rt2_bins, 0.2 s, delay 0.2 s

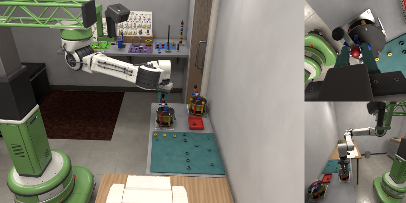R 734 196 153, 0 0 -100, 95 -32 0, 30. Base. Camera 784 -1064 897, -8 86 -51, 100 10 1

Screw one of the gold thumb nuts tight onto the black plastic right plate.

0 132 122 148 128 128 128 173 128 128 128
